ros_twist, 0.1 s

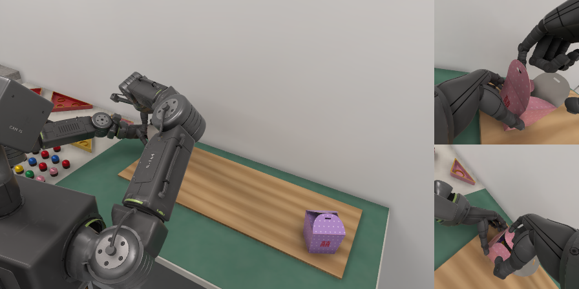R 623 18 130, -12 -4 -99, 99 -5 -12, 37, tips 13 5 95, 12 74 96, 5 37 62, -9 33 56, -18 33 50. L 654 11 62, -20 -88 -42, -97 22 0, 76, tips 12 6 104, 18 -83 105, 3 -82 105, -10 -78 102, -24 -78 90. Base. Camera -246 -459 734, 80 22 -56, 30 -95 5

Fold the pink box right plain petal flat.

right_twist: {linear: {x: -0.021, y: -0.088, z: -0.060}, angular: {x: 0.00, y: 0.00, z: 0.00}}
right_gripper: {position: 0.037}
right_thumb: {thumb_x: 0.000, thumb_y: 0.000, thumb_z: 0.000}
right_index: {index_x: 0.000, index_y: 0.000, index_z: 0.000}
right_middle: {middle_x: 0.000, middle_y: 0.000, middle_z: 0.000}
right_ring: {ring_x: 0.000, ring_y: 0.000, ring_z: 0.000}
right_little: {little_x: 0.000, little_y: 0.000, little_z: 0.000}
left_twist: {linear: {x: 0.000, y: 0.000, z: 0.000}, angular: {x: 0.00, y: 0.00, z: 0.00}}
left_gripper: {position: 0.060}
left_thumb: {thumb_x: 0.000, thumb_y: 0.011, thumb_z: 0.001}
left_index: {index_x: 0.000, index_y: 0.000, index_z: 0.000}
left_middle: {middle_x: 0.000, middle_y: 0.000, middle_z: 0.000}
left_ring: {ring_x: 0.000, ring_y: 0.000, ring_z: 0.000}
left_little: {little_x: 0.000, little_y: 0.000, little_z: 0.000}
cmd_vel: {linear: {x: 0.000, y: 0.000}, angular: {z: 0.00}}
